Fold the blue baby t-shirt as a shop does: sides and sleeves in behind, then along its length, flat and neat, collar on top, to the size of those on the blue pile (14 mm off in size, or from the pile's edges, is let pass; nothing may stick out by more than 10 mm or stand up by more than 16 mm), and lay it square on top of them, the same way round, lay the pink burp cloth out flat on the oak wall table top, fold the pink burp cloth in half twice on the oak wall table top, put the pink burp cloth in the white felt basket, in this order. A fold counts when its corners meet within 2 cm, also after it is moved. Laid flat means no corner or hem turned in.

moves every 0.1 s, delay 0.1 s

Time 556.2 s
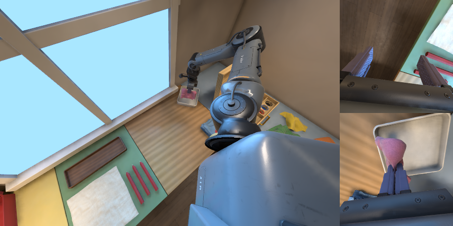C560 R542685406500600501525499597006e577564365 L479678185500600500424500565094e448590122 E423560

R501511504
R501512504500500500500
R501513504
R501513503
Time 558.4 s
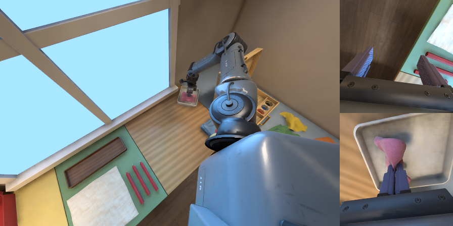C560 R544702411500600500525500597006e565572369 L479678185500600500424500565094e448590122 E423560

R503504504500499500500
R504505505500499500500
R505505505500498500500
R505505506
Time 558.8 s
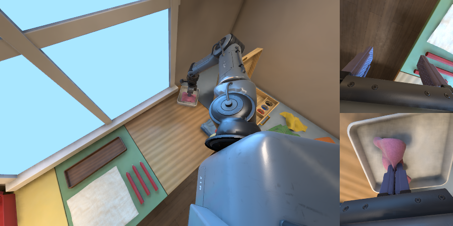C560 R545704412500600500524500597006e564573370 L479678185500600500424500565094e448590122 E423560

R505505507500498500500
R506505508
R506505508500498500500
R505505508
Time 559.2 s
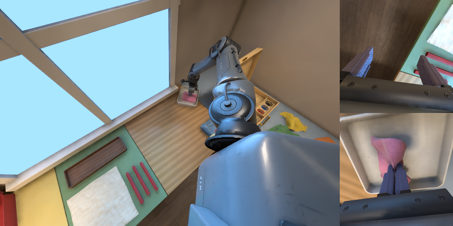C560 R548706415500600500522500598006e561575370 L479678185500600500424500565094e448590122 E423560

R506504508500499500500
R505504509
R504503509500499500500
R504503509
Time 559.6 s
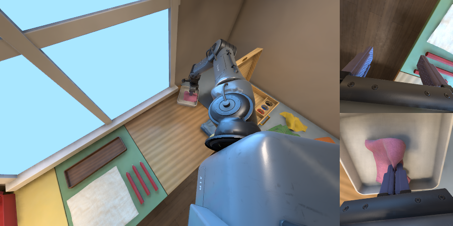C560 R550708420500600500520500598006e558579371 L479678185500600500424500565094e448590122 E423560

R504502509
R503502508
R502503506
R501503503
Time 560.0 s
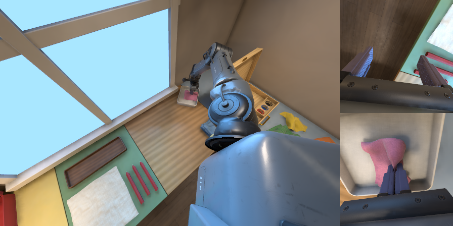C560 R552709423500600500519500598006e555582370 L479678185500600500424500565094e448590122 E423560

R500503501
R500503500
R500503500
R500503500
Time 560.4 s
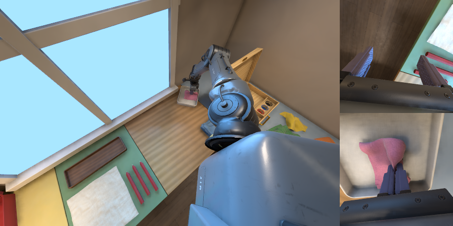C560 R552711424500600500519500598006e554583370 L479678185500600500424500565094e448590122 E423560

R500503500
R500503500
R500503499
R500502499
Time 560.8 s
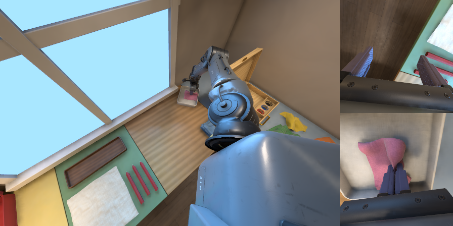C560 R552712424500600500519500598006e554584370 L479678185500600500424500565094e448590122 E423560

hold
hold
R500501499
R499502499
R499503498
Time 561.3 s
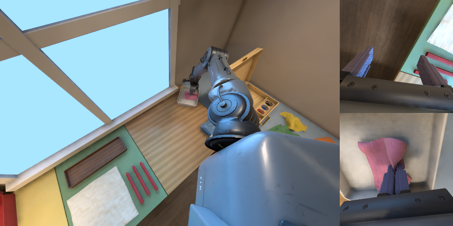C560 R552712423500600500519500598006e553585370 L479678185500600500424500565094e448590122 E423560

R500502498
R500502498
R500503498
hold
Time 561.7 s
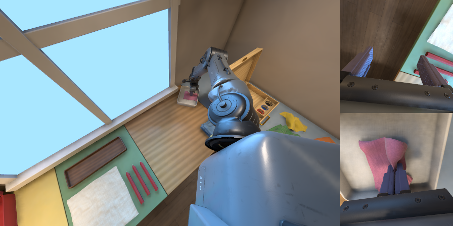C560 R552713423500600500519500598006e553585370 L479678185500600500424500565094e448590122 E423560

R500502499
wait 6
R500502499
hold
R499501499
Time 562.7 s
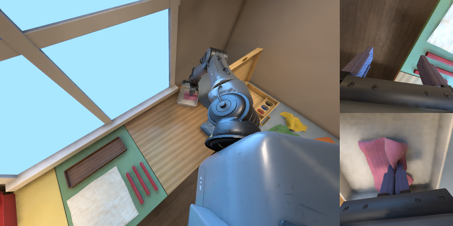C560 R552714422500600500519500598006e553585370 L479678185500600500424500565094e448590122 E423560

R499501499
hold
R500502499500500500510
R500502499500500500508
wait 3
R500500500
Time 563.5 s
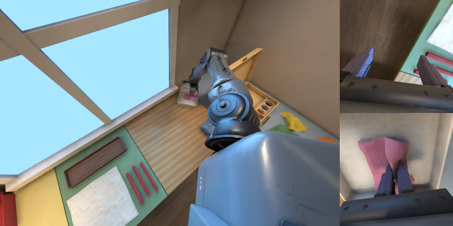C560 R552714422500600500520500598014e553585370 L479678185500600500424500565094e448590122 E423560

R500499501500500500505
R500500501
R499501500
hold
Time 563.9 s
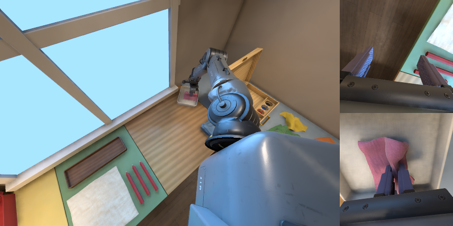C560 R552715422500600500519500598014e553586370 L479678185500600500424500565094e448590122 E423560

R500501500
hold
R500501500500500500504
R500501500
